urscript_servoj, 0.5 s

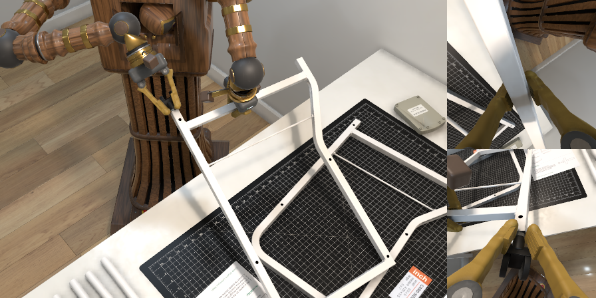R joints 88 17 103 115 57 73 84, 447 97 1026, 49 52 -70, 37 -85 -37, 12. L joints 144 -7 -13 101 17 -70 104, 392 250 975, -40 -11 -91, -76 -52 39, 9. Torso joints 348. Camera 1299 252 1878, -65 -2 -76, -5 100 1
servoj([1.5425, 0.2922, 1.8002, 2.0052, 0.9983, 1.2787, 1.4695]) # right
rq_move(224) # right
servoj([2.5193, -0.1296, -0.2228, 1.7645, 0.2977, -1.2165, 1.8212]) # left
rq_move(233) # left
set_torso([0.348])

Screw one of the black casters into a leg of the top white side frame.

servoj([1.3933, 0.3622, 1.8922, 2.0482, 0.9486, 1.1641, 1.7195]) # right
rq_move(237) # right
servoj([2.5228, -0.1311, -0.2225, 1.7620, 0.2987, -1.2223, 1.8234]) # left
rq_move(255) # left
